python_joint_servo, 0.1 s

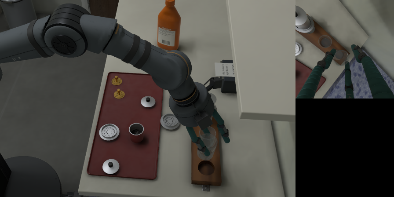R joints 26 -22 59 61 -9 39 78, 814 -102 146, 44 -1 -90, 90 -5 44, 59. Torso joints 815. Camera 673 -662 979, -5 64 -76, 100 7 0
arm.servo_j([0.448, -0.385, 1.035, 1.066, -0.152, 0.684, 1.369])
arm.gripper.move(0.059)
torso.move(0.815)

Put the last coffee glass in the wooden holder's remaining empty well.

arm.servo_j([0.414, -0.331, 1.106, 1.019, -0.201, 0.643, 1.480])
arm.gripper.move(0.021)
